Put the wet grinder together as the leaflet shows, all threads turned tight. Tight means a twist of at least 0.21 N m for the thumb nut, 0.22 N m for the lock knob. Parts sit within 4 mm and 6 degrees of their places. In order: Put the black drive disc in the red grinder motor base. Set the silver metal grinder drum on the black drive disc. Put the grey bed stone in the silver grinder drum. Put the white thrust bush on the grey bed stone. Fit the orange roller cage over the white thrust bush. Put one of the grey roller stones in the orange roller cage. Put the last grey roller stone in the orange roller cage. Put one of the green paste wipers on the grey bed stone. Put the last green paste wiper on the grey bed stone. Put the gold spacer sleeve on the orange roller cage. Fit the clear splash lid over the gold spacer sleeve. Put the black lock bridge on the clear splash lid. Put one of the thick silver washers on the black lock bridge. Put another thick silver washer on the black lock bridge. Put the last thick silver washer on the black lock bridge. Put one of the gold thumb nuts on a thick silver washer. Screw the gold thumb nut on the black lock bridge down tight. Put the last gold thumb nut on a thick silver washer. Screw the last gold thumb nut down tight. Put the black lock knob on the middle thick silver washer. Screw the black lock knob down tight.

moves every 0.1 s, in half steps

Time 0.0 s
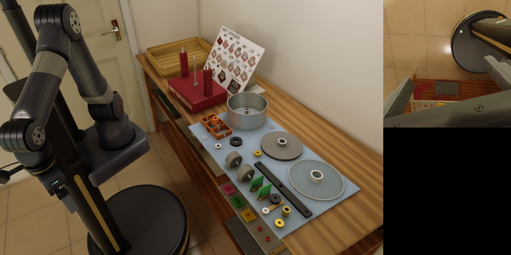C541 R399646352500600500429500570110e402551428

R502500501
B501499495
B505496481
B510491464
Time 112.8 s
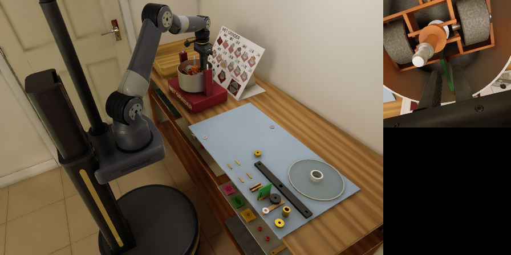C541 R502665568499600500448500585019e459575502

R502426482
R509422458
R515426432
R520440414500502500500
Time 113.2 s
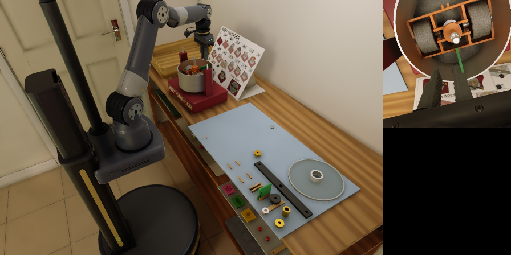C541 R504649560500600500448500585019e457568494

R522452404
R524460398
R524464398
R524472398
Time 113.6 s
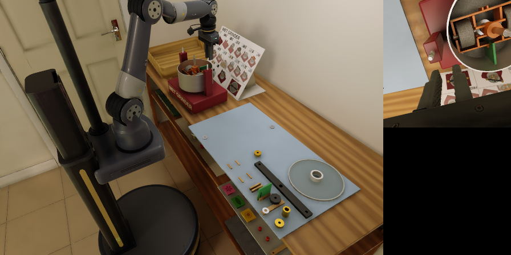C541 R509640539500600501449499586019e453559479

R525478399499502502500
R526486394
R526494394498502499500
R526504394
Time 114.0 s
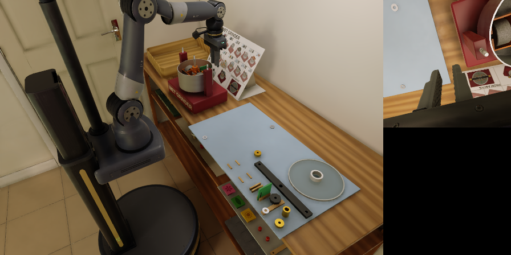C541 R515637517499600500450499587019e451555468

R525512396
R524520398
R524524400500502500500
R524528400
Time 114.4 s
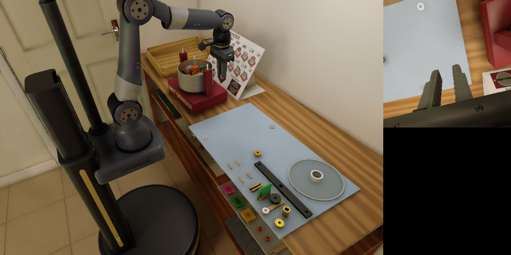C541 R521641495499600501451499587019e450553460

R524530400498502499503
R524532400
R524532400
R523532399
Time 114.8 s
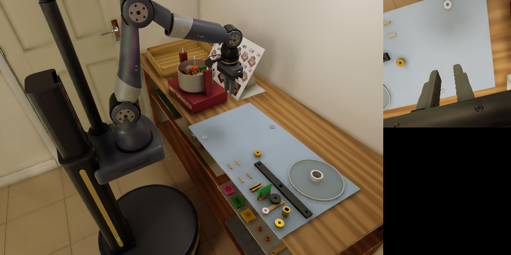C541 R526648473500600500451499587022e453553455

R523532402500502500500
R523532402
R524532400
R524532400
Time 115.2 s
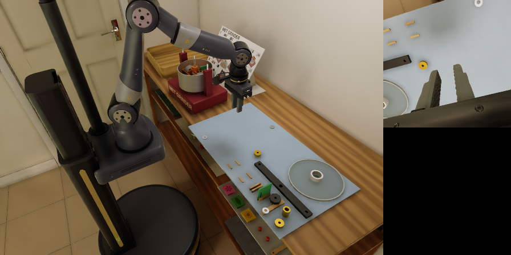C541 R532656451499600501452499588022e459555449

R524532400498502499500
R525532399
R524532400
R524532400
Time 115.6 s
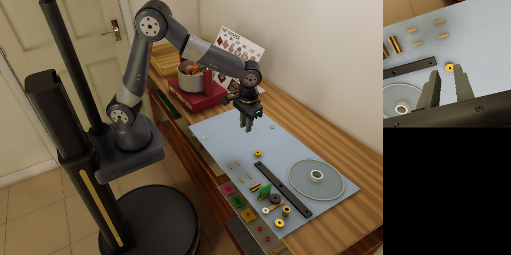C541 R538663430500600501453499588022e467559441

R523532402
R523532402498502499500
R524532400
R524532400
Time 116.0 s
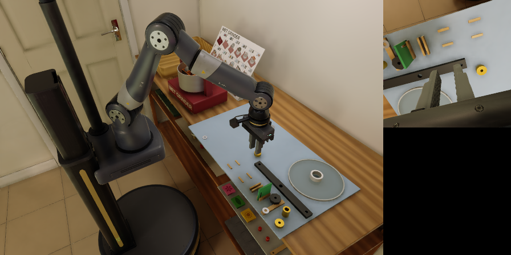C541 R543670408500600501454499589022e475566430

R523532402500502500500
R519528411
R517526425
R511528452
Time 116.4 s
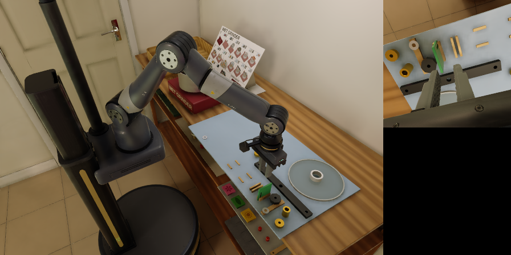C541 R548677389500600501454499589022e482576419

R505526479
R500514493
hold
hold
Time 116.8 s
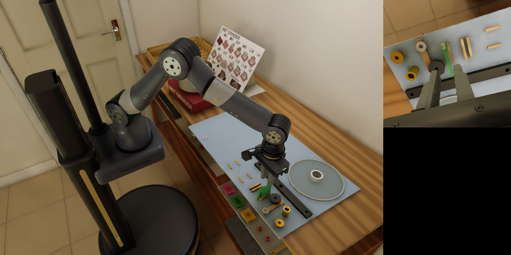C541 R549680385500600501454499589022e484579417

hold
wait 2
R498500503
R497500505
hold
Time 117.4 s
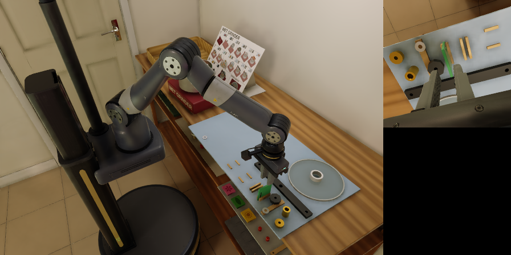C541 R549681386500600501454499589022e484578417

R499498502
hold
hold
R499508502
R499520502
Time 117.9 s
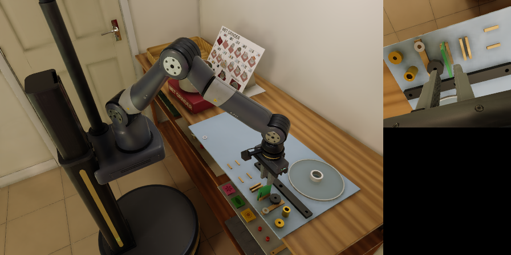C541 R549682386500600501454499589022e484578417

R499534502
R499540502
R499538502
R500530500
